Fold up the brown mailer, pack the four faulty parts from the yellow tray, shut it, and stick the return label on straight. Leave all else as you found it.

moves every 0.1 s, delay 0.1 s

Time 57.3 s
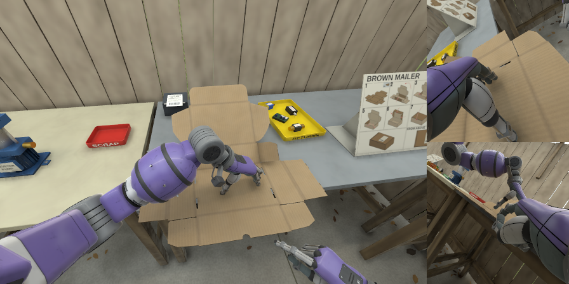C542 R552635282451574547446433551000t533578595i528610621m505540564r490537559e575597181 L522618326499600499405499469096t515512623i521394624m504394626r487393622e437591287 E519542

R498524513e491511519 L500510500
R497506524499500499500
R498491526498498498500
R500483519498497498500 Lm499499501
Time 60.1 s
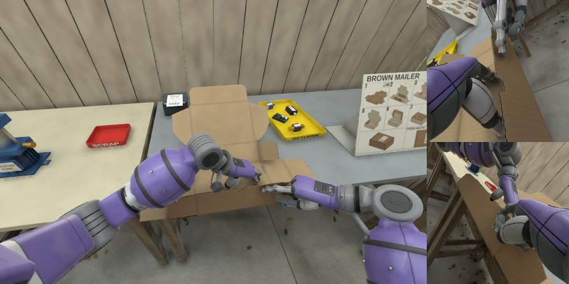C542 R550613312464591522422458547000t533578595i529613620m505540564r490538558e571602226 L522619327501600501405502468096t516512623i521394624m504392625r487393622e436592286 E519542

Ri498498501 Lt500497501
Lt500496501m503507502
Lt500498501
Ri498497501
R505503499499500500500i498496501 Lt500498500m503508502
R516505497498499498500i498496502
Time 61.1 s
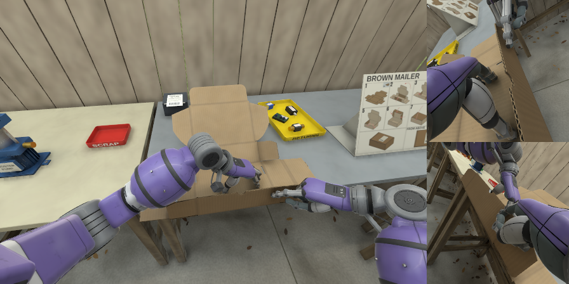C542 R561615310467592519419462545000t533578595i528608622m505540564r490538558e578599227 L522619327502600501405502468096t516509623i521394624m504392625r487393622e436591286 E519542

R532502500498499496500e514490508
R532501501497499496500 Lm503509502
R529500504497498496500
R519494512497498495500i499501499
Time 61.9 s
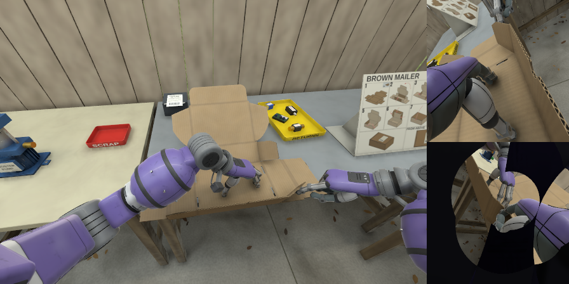C542 R575612317480597510412477541000t533578595i528606622m505540564r490538558e586589240 L522619327502600501405502468096t515508623i521394624m506396625r487393622e436591286 E519542

R472491509498496496500i500505498
R470495502499496498500i500503499 Lt500503500m499504501
R481500495501500501500i501503499e490509496 Lm499503501
R513508488502507505500i501503499e499512480
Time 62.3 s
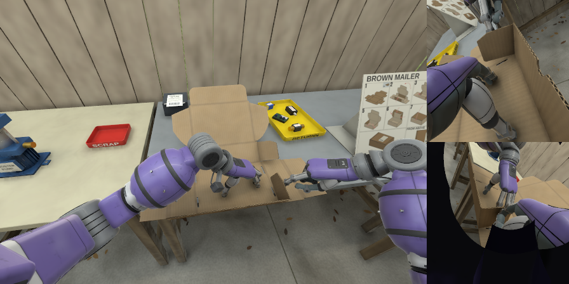C542 R564608319484599507409483537000t533578595i527609621m505540564r490538558e582590242 L522619327502600501405502468096t515510623i521394624m505396626r487393622e436591286 E519542

R538513483504514508500e507512468 Lt500502500m499503501
R540517482505517508500i501502500e505513462 Lm499503501
R529520483506518507500i501500500e496516461 Lm499502501
R516522484506517506500i500498501
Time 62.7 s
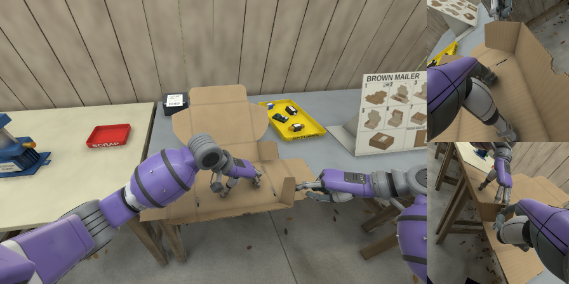C542 R576614313477596516420471552000t533578595i529612621m505540564r490538558e583595228 L522619327502600501405502469096t515513623i521394624m504396625r487393622e436592286 E519542

R509524483507518505500
R506523485507518504500 Lm499501502
R506523487507518504500
R505522490507518505500
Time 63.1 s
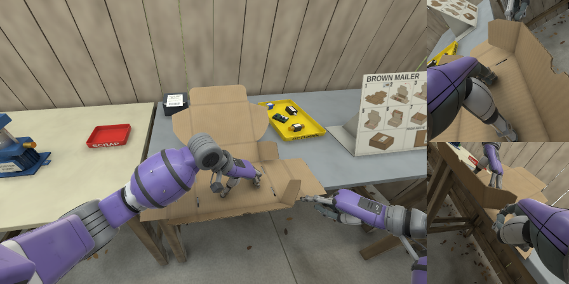C542 R580623307476592532438460567000t533578595i529610621m505540564r490538558e575603213 L522619327502600501405502469096t515512623i521394624m504395625r487393622e436592286 E519542

R504521491507518505500 Lm499500501
R503520493507518505500
R503518495507518504500e472507478
R502519496507518504500e479503476
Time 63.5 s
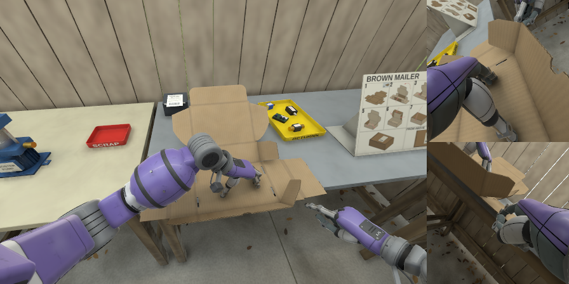C542 R582631304480586547460449576000t533578595i529610621m505540564r490538558e562607203 L522619327502600501405502469096t515513623i521394624m504395626r487393622e436592286 E519542

R502520497507518505500e484501475 Lm499499500
R502521498507519505500e485500478
R502519499505516503500e487500485
R501512500503509501500e492500492 Lm499499501
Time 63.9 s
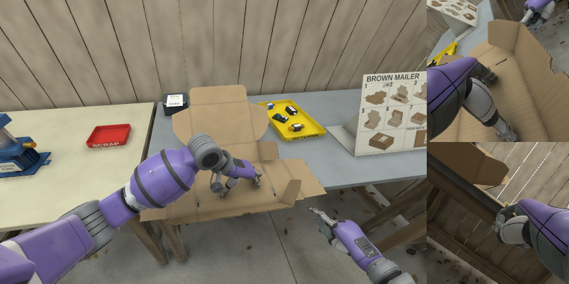C542 R583639303488580559484440578000t533578595i528610621m505540564r490538558e556607194 L522619327502600501405502469096t515513623i521394624m504395625r487393622e436592286 E519542

R501503501501503500500
Lm499499501
hold
Lt500499500m499498501
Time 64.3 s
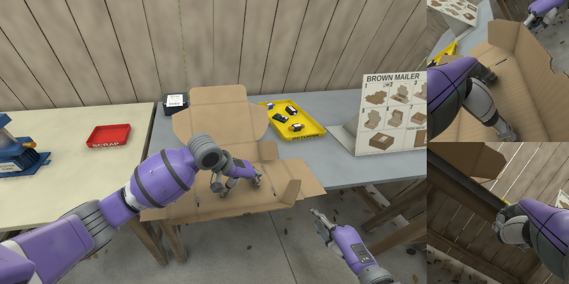C542 R583640303491579561488438578000t533578595i529610621m505540564r490538558e555607193 L522619327502600501405502469096t515512623i521394624m504394625r487393622e436591286 E519542

R500501501
R500501502
R500500503
R500500502 Lm499498501
hold
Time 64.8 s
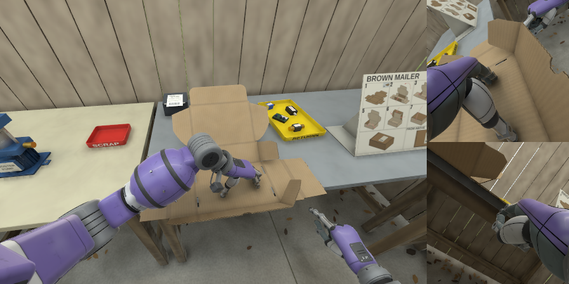C542 R583640303491579561488439578000t533578595i528610621m505540564r490538558e555607194 L522619327502600501405502469096t515512623i521394624m504394626r487393622e436592286 E519542

Lt500501500m499497501
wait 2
R498499516e511499507 Lm499497500
R497495529e517499516
R499487528499498501500 Lm499497500
R501478518498496502500
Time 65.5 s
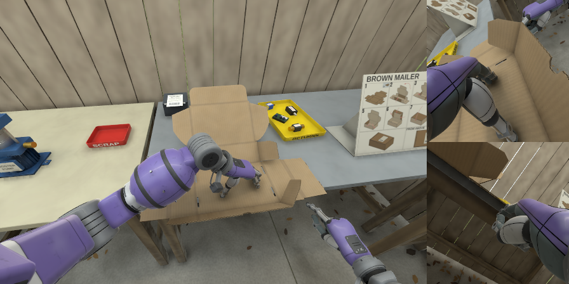C542 R582639311491579561488439578000t533578595i528610621m505540564r490538558e561607199 L522619327502600501405502469096t515513623i521394624m504394625r487393622e436592286 E519542

R501470509497494502500
R501465504497492503500
R498463502496490504500
R494463501496489505500i501503499 Lt500499500
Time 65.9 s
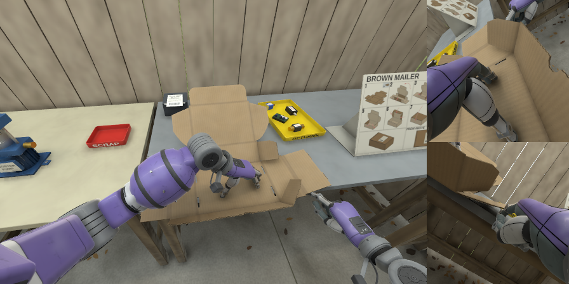C542 R582626313482581556483441579000t533578595i528608622m505540564r490538558e570604201 L522620327502600501405502469096t515513623i521394624m504393625r487393622e436592286 E519542

R487466500496488506500
R481470500495487506500
R476473500495487505500i501503499
R474477499495487504500
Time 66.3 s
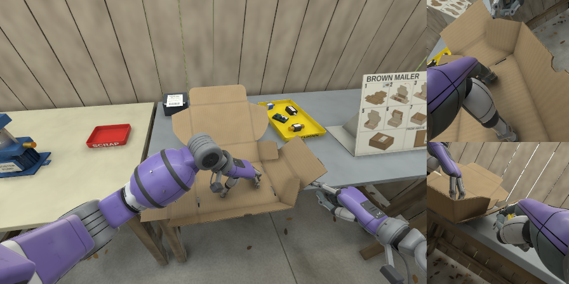C542 R575613313468583546473445579000t533578595i529609622m505540564r490538558e578601205 L522620327502600501405502469096t515512623i521394624m504393625r487393622e436592286 E519542

R470481498496488504500i501503498
R471487498496491505500i501503498
R486494500494495509500i501502498
R503499503492499513500
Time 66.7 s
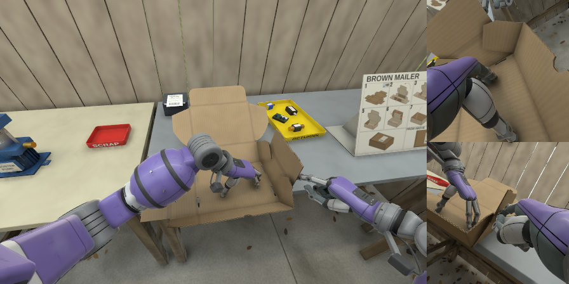C542 R563606312456583535465448578000t533578595i528611621m505540564r490538558e581600209 L522620327502600501405502469096t515512623i521394624m504393625r487393622e436592286 E519542

R515503505490501516500 Lm500499501
R516504505490501516500i501500500
R516504505490501516500
R515504505490502516500i501500500
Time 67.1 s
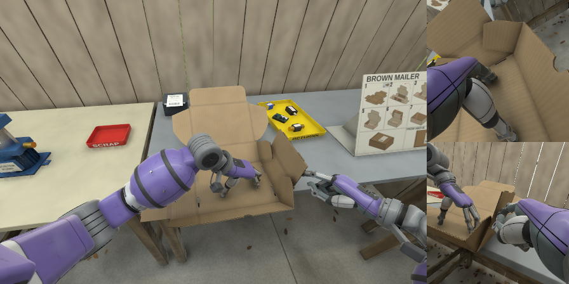C542 R568606313439575525477453585000t533578595i529611620m505540564r490538558e583598214 L522620327502600501405502469096t515512623i521394624m504393625r487393622e436592286 E519542

R512504506490502516500i501500500 Lm499499501
R507504507490502515500
R503504509490501515500i501500501e497500515
R502504509490501516500 L497505499m500500501
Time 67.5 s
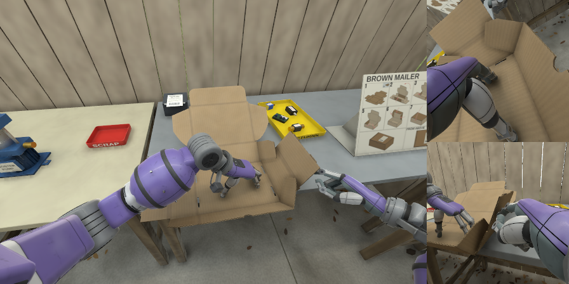C542 R571607315424562517489462592000t533578595i529610620m505540564r490538558e584597220 L522620327502600501405502469096t515512623i521394624m504393625r487393622e436592286 E519542

R502504509490502516500 L485497498498496503500
R502504509490502515500 L472489496498493503500
R500504508490502515500 L462490495499490501500
R500504508491502516500i499499500 L461497495500490500500m500501499
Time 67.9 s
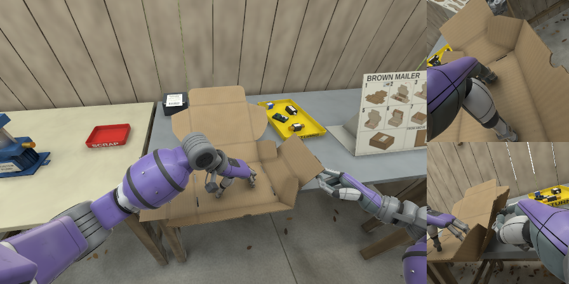C542 R572608318411545511498474597000t533578595i530611621m505540564r490538558e583596225 L514617325500600500407500463096t515512623i521394624m504393626r487393622e428591283 E519542

R500505507491502516500 L475509496
R501505507491501515500 L490514499499498501500
R501503505493501510500 L499512500t500501500
hold
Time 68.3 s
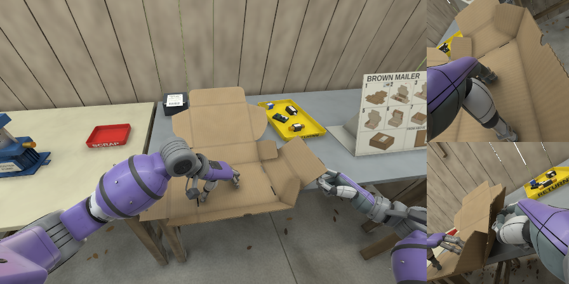C542 R572609321404526508505487599000t533578595i529609621m505540564r490538558e582596230 L506619325501600500410501456096t515512623i521394624m504394625r487393622e422591279 E519542

R499501500500500500500
R500501500 Lm500500501
L500505500499500502500
Lt500499500
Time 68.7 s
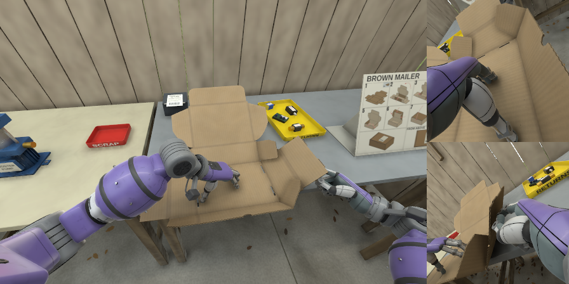C542 R572609321403525508505488599000t533578595i529610621m505540564r490538558e582596230 L506619325501600501410502456096t515513623i521394624m504393624r487393622e422591279 E519542

hold
Lm500500502
Rt500493508i499500501m500499505r500499501
Rt497472523i496498502m500500522r500496514
Rt490438531i494497502m499526552r498509546
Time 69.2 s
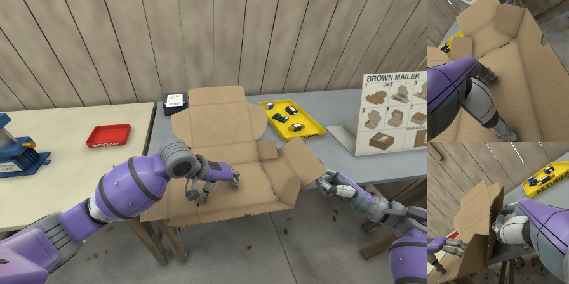C542 R572609321403525508505488599000t533575599i528610622m505539567r491537559e582596230 L506619325501600501410502455096t515512623i521394624m504393625r487393622e421591278 E519542

Rt486428522i494496502m499559554r497547561 Lm499501501
Rt486438507m499558536r496565547
Rt490463496m500538510r498559517
Rm500519500r501530500
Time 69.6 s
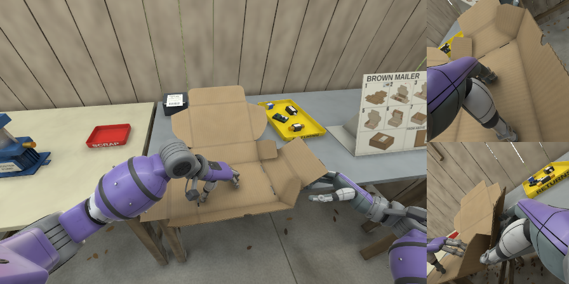C542 R572609321403525508505488599086t518499626i521607624m504593626r487586624e582596230 L506619325502600501410502456096t515512623i521394624m504393626r487393622e421591278 E519542

Rr501513498
hold
Rr500502499
Lm500501500
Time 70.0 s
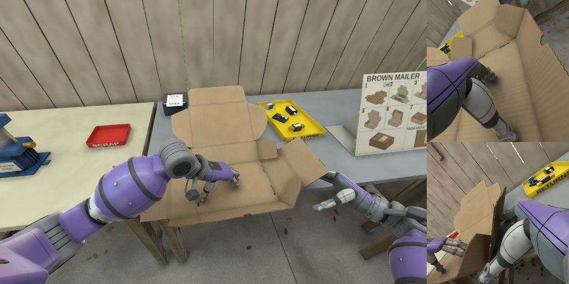C542 R572609321403525508505488599096t515488623i521606624m504606625r488606621e582596230 L506619325502600501410502456096t515512623i521394624m504393625r487393622e421591278 E519542

hold
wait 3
R491498501503501493500
R483496501506502486500
R477494500509503485500 Lm500501502
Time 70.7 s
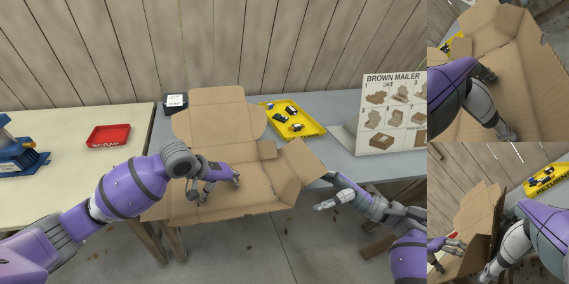C542 R569608321405531510505485599096t515488623i521606624m504606625r488607621e581597227 L506619325501600501410502456096t515512623i521394624m504393625r487393622e421591278 E519542

R476494498510503489500e484512484 Lt499500500
R475495495511504498500 Lm500502502
R477497494512505506500i500499501
R479499493510504513500
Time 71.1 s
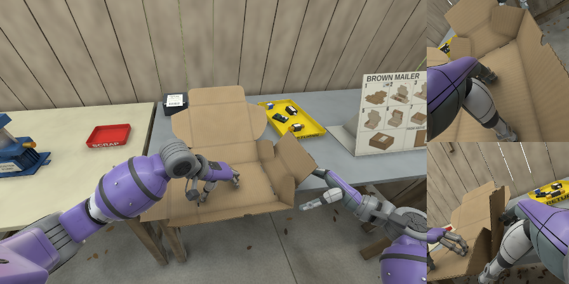C542 R560606320410538520509470595096t515488623i521607623m504606625r488607621e572603220 L506619325502600501410502456096t515512623i521394624m504394626r487393622e421591278 E519542

R482499495509503516500i501497501e474510492
R487494502511504512500e482506496 Lt501500500
R491487510514507506500e488503501
R494484516515508499500t501501500e496500504
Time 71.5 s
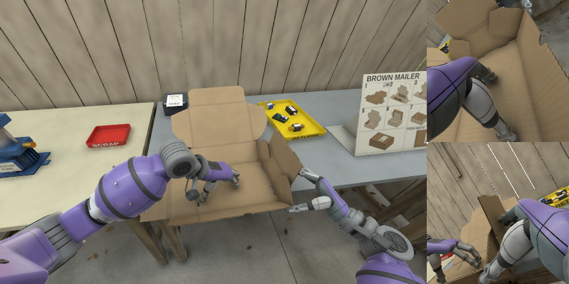C542 R553603320407518531521458588096t514487623i520602625m504606625r488607621e564606218 L506619325502600501410502456096t515512623i521394624m504394626r487393622e421591278 E519542

R494485517514508493500i502504499e502499505 Lm501501500
R494489513511506487500e506498503
R493492507507503483500t501504501i501505498e508498500
R492493503504501481500t501504502i501503499 Lm501502501
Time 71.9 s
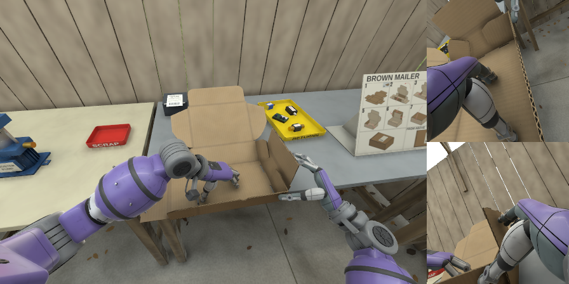C542 R551598326413523543522440577096t515486622i522605624m504606625r488607621e566605218 L506620325501600501411502455096t515512623i521394624m504393625r487393622e421591278 E519542

R492494501503500481500
R492495500502499480500t500505502 Lt499500500
R492496500502500480500
R491497501501500481500t500505501
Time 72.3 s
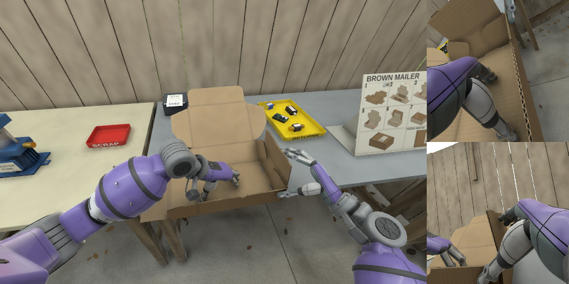C542 R549597326422545544504434575096t516486622i522607624m504606625r488607621e572603217 L506619325501600501411502455096t515512623i521394624m504393625r487393622e421591278 E519542

R491499501500500481500t500505501e512495501
R491499502499500480500t500505501i500499500e507496503 Lm502503502
R490499501499500480500t499505501e507496505
R490500501499500480500e509495506
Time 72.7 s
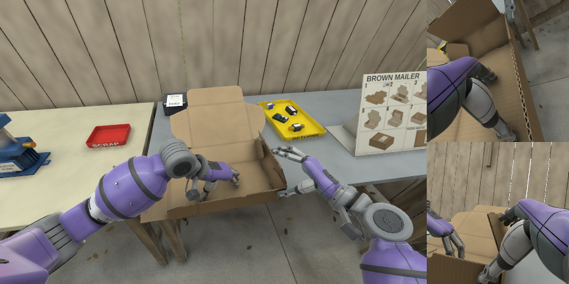C542 R546597326437564544487435575096t516488623i521607624m504606625r488607621e576602217 L506620325501600501411502455096t515512623i521394624m503393625r487393622e421591278 E519542

R491501501498500480500e508495507
R491502502498501480500t500504501 Lm503504501
R491503502498501480500i501499501e495501510
R492504502498502480500t500503500e482506512
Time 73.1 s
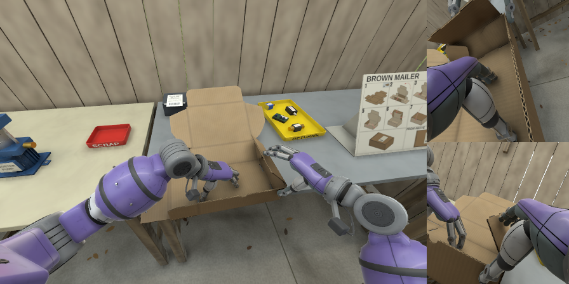C542 R543598326458580543470443576096t515489623i521607623m504606625r488607621e577601220 L506620325501600502411502455096t515512623i521394624m503393625r487393622e421591278 E519542

R492505502498502480500e472509514
R492505502498502480500i501498500e472508514 Lm503504501
R492505502498502481500t500503501
R495503502498502488500i501499500 Lt501500500m503505501
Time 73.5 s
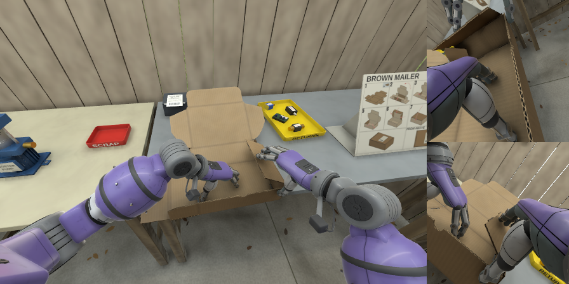C542 R541599327483589543458454578096t515490622i521605624m504606625r488607621e568603225 L506619325501600502411502455096t515512623i521394624m504393625r487393622e422591278 E519542

Rt500504501i501498500
R500502501499500499500i501496502
Ri501494502 Lm503505502
Ri501493502
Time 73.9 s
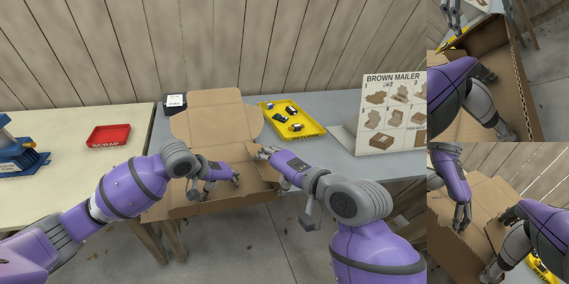C542 R540599327490590542456458579096t515490623i521604624m504606625r488607621e567603226 L506619325501600501411502455096t515512623i521394624m504393625r487393622e421591278 E519542

Rt500503500
hold
Ri500493502
Rt500502501i499492502
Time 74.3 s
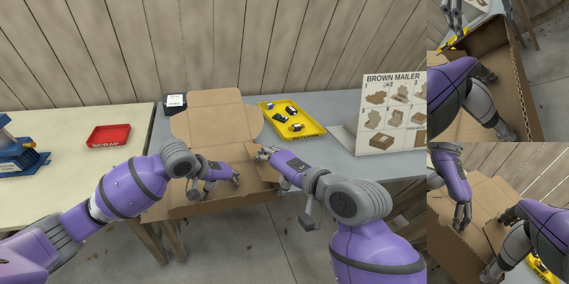C542 R540600327490590542455458579096t515490622i522602625m504606625r488607621e567603226 L506619325501600502411502455096t515512623i521394624m504393625r487393622e422591278 E519542

Ri499491502
L498496503498498502500m502505501
L495480512499494501500
Ri500493502 L491465525500489500500m500503500
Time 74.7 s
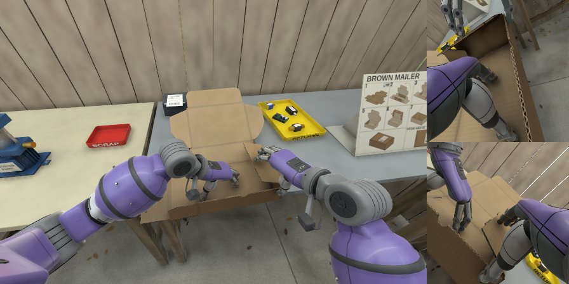C542 R540600327490590542456458579096t515490623i521599626m504606625r488607621e567603226 L505618326501600501412501453096t515512623i521394624m506397626r487393622e422590280 E519542

Ri500492502 L488463534501485500500m498497499
Ri500494501 L486465540502483499500m498496499
L486466542502481499500
Ri500496500 L485467542502481499500
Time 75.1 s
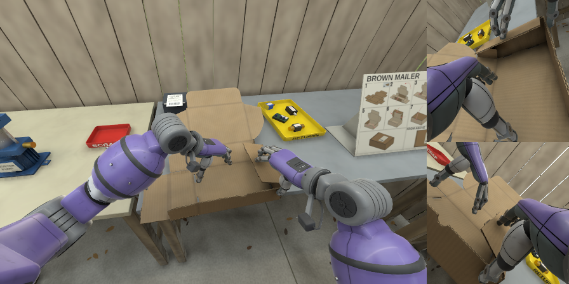C542 R540599327490590542456458579096t515490623i521596627m504606625r488607621e567603226 L500603340502600503424503435096t516512623i521394624m504395625r487393622e424585287 E519542

Ri500496501 L485466542503481499500
Ri500497501 L485466542503481499500
L486468541503481498500
L486468541503481498500
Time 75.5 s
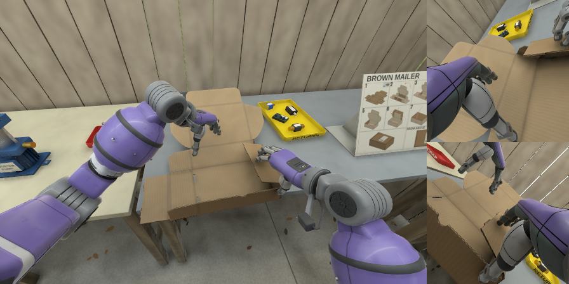C542 R540600327490590542456458579096t516490623i520597626m504606625r488607621e567603226 L494589358502600506445507417096t516512623i521394624m504394625r487393622e429579296 E519542

L485467541502481499500
Ri501497500 L485466542502481499500
L486467541503482499500
Ri501498500 L486467542503481499500
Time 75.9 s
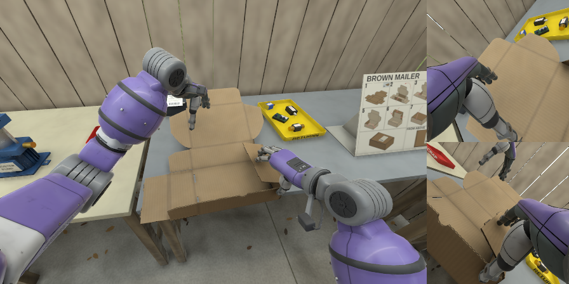C542 R540600327490590542456458579096t516491623i521597626m504606625r488607621e567603226 L488575375502599510470510405096t516512623i521394624m504394625r487393622e436570305 E519542

Ri500496501 L486468541503481499500
Ri500495502 L488474533503485499500
Ri500494502 L494486516
Ri500496501 L498497504501498500500
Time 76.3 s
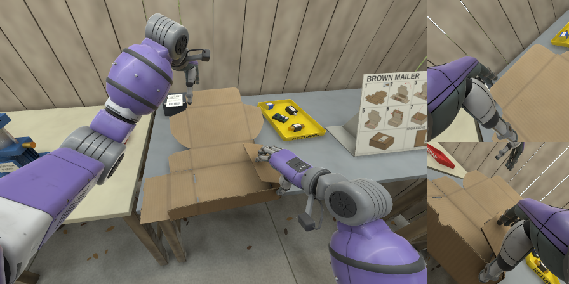C542 R540600327490590542456458579096t516491623i521597627m504606625r488607621e567603226 L482563390501599513493513401096t516512623i521394624m504394625r487393622e442561311 E519542

Ri500498500
Ri501500500
Ri501500500
Ri501500500
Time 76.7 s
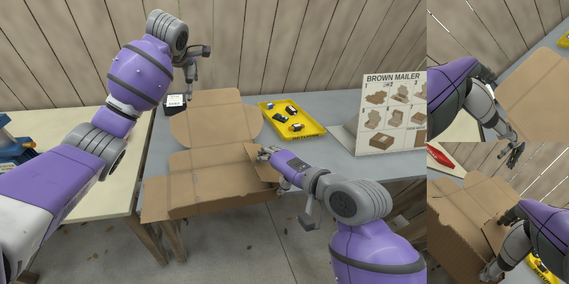C542 R540600327490590542456458579096t516491623i521598626m504606625r488607621e567603226 L482563390501599514493514401096t516512623i521394624m504394625r487393622e442561311 E519542

L500500501
Ri501500500 L500500502
hold
hold
